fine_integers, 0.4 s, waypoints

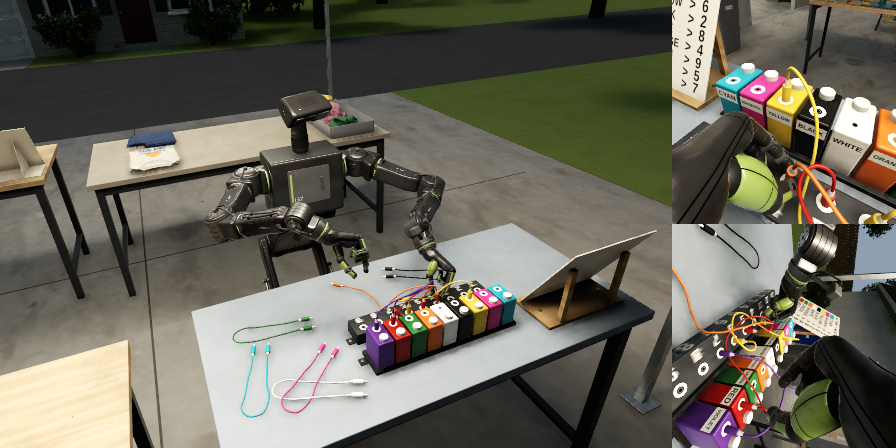R 648 -52 215, 68 14 -72, -20 98 0, 13, tips 15 27 124, 15 67 125, 6 43 74, -10 40 66, -22 39 59. L 675 196 72, 44 -43 -78, -70 -71 0, 2, tips 16 -34 124, 18 -56 126, 7 -45 63, -10 -43 56, -22 -42 51. Base. Camera 1576 -479 935, -81 32 -49, 39 92 -4
64760,-5231,21495,-2340,23602,1014,1265,1467,2736,12403,1503,6670,12527,629,4332,7378,-998,4006,6608,-2174,3944,5915,67539,19610,7229,25494,-10441,8875,191,1642,-3368,12389,1752,-5631,12574,655,-4487,6256,-1041,-4307,5580,-2195,-4156,5091,0,0,0

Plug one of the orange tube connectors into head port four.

64748,-5230,21510,-2337,23598,1019,1262,1477,2701,12406,1478,6637,12516,618,4355,7315,-1003,4003,6597,-2122,3942,5852,67495,19642,6902,25494,-10436,8874,0,1940,-4867,11890,1852,-4131,11974,656,-4488,6245,-1063,-4339,5554,-2133,-4076,5115,1,-2,-2
